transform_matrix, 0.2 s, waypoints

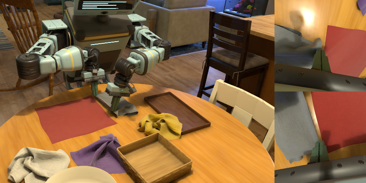R 352 -138 36, 18 0 -98, 0 -100 0, 2. L 536 -119 38, 0 -28 -96, 0 -96 28, 0. Base. Camera 1531 -611 717, -75 47 -47, 51 86 5
right matrix: 0.984 -0.002 0.180 0.352 -0.003 -1.000 0.001 -0.138 0.180 -0.002 -0.984 0.036; gripper: 0.002
left matrix: 1.000 0.000 0.003 0.536 0.001 -0.960 -0.278 -0.119 0.003 0.278 -0.960 0.038; gripper: 0.000
base: 0.000 0.000 0.000

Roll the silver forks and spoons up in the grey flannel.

right matrix: 0.984 -0.002 0.180 0.352 -0.002 -1.000 0.000 -0.137 0.180 0.000 -0.984 0.024; gripper: 0.003
left matrix: 1.000 0.001 0.000 0.536 0.001 -0.959 -0.283 -0.118 0.000 0.283 -0.959 0.026
